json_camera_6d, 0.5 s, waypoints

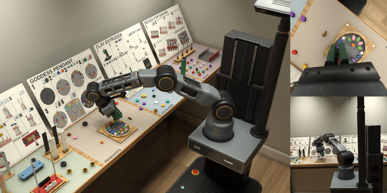R -133 95 1701, 56 62 54, 18 55 -82, 10. Base. Camera 1879, 0 -83 -56
{"arm": {"position": [-0.133, 0.095, 1.701], "rotation": [0.806, -0.558, -0.195, 0.183, 0.549, -0.816], "gripper": 0.010}, "base": [0.000, 0.000, 0.000]}

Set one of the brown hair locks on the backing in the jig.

{"arm": {"position": [-0.105, 0.109, 1.686], "rotation": [0.751, -0.297, -0.590, -0.399, 0.507, -0.764], "gripper": 0.009}, "base": [0.000, 0.000, 0.001]}
